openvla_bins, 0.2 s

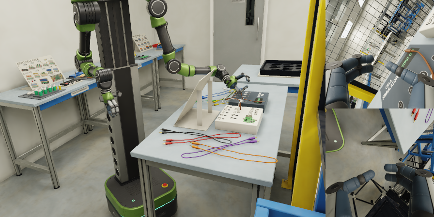R -269 46 1434, 36 92 -13, 42 -28 -86, 18, tips 0 -19 130, 12 17 131, -12 17 131. L 557 -162 1669, 75 14 -64, -18 98 -1, 24, tips 0 21 129, 12 -20 131, -12 -20 131. Base. Camera 1505, -7 -93 -36

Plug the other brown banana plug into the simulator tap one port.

128 128 128 128 128 128 38 128 128 128 128 128 128 128 128 128 131 129 120 169 159 125 49 128 128 128 128 128 128 128 128 128 128 128 128
